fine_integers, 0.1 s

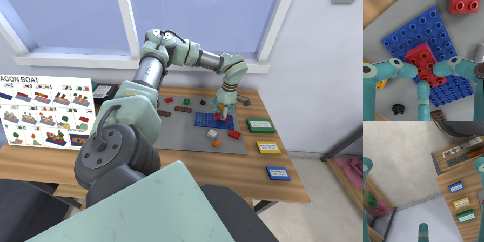R 425 -153 314, 0 0 -100, 0 100 0, 142, tips 0 -82 147, 71 41 147, -71 41 147. L 497 414 52, 0 0 -100, -62 -78 0, 22, tips 0 23 133, 15 -9 132, -15 -9 133. Base. Head 59 46. Camera 67 71 543, 35 60 -72, 86 -51 0
42542,-15313,31392,11,-31395,15,14210,0,-8182,14668,7069,4081,14674,-7069,4079,14674,49728,41429,5214,-29660,10313,32,2231,0,2265,13287,1526,-910,13233,-1468,-867,13257,0,0,0,10348,8022

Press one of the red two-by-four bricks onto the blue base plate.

42541,-15317,31397,6,-31404,-5,14210,0,-8180,14669,7067,4080,14675,-7068,4079,14675,49721,41459,5119,-29660,10281,-10,745,0,1722,12966,888,-502,12798,-760,-373,12757,12,-5,-5,10346,8021
